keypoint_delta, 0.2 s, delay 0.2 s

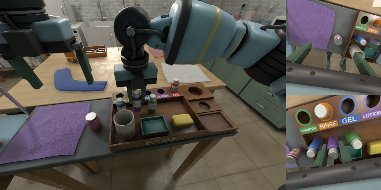R -20 253 260, -1 100 0, 99 1 17, 29. L -192 148 216, 0 100 0, 99 0 15, 110. Base. Head -9 42. Camera 337, 0 67 74, 100 0 0

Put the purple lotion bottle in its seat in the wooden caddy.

R506436507504500501496500499 L500500500 B500500500
